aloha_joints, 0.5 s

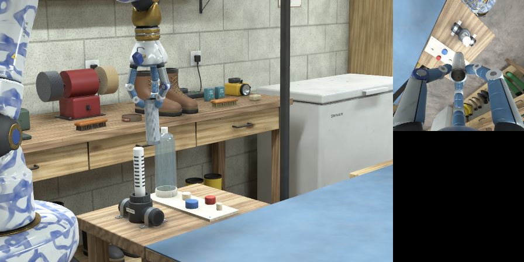R joints -35 20 -28 88 10 72 -91, 514 111 285, 3 0 -100, -13 99 0, 25, tips 0 -22 146, 18 12 145, -14 9 144. Torso joints 575. Base. Camera -404 -1121 515, 64 74 -19, 76 -66 -2
[-0.617, 0.347, -0.490, 1.544, 0.169, 1.264, -1.593, 0.17, 0.000, -0.022, 0.146, 0.018, 0.012, 0.145, -0.014, 0.009, 0.144, 0.575, 0.000, 0.000, 0.000]

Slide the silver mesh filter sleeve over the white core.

[-0.668, 0.176, -0.478, 1.695, 0.084, 1.270, -1.570, 0.07, 0.000, 0.008, 0.128, -0.014, -0.015, 0.117, 0.015, -0.009, 0.121, 0.575, 0.000, 0.000, 0.000]
